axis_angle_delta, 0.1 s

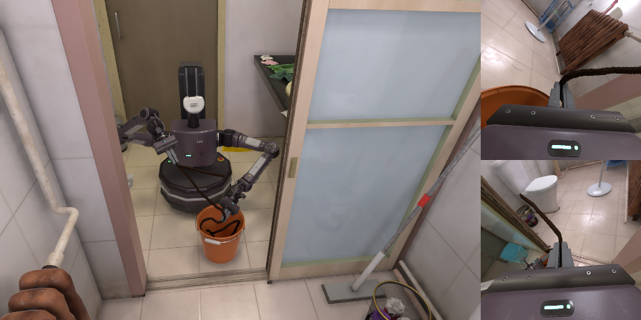R 568 -89 701, 70 45 -54, 40 -89 -22, 4. L 630 142 351, 89 -43 -17, -21 -70 69, 4. Camera 1818 22 1556, -82 13 -56, 13 99 4

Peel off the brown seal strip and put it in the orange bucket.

right position: 0.2 0.1 -2.3; rotation: -0.01 0.03 1.00 2.0; gripper: 0.0
left position: -0.5 1.1 -0.8; rotation: 0.05 0.97 -0.23 6.6; gripper: 0.0
